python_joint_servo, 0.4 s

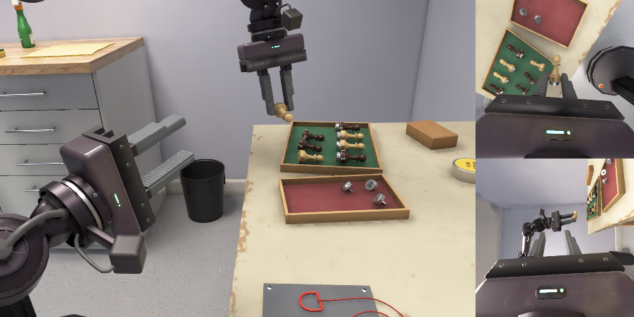R joints 46 15 -69 80 -22 37 -47, 452 218 181, -13 98 16, -2 16 -99, 38. L joints 21 120 -41 115 -52 15 -99, 361 509 132, 20 -1 -98, -43 -90 -8, 26. Torso joints 691. Camera 803 -10 350, -67 61 -43, 69 72 -5
right.servo_j([0.807, 0.265, -1.196, 1.394, -0.391, 0.637, -0.822])
right.gripper.move(0.038)
left.servo_j([0.370, 2.087, -0.714, 2.005, -0.899, 0.267, -1.730])
left.gripper.move(0.026)
torso.move(0.691)

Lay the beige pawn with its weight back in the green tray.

right.servo_j([0.808, 0.263, -1.196, 1.393, -0.390, 0.637, -0.822])
left.servo_j([0.466, 2.095, -1.033, 1.873, -0.732, 0.167, -1.411])
left.gripper.move(0.000)
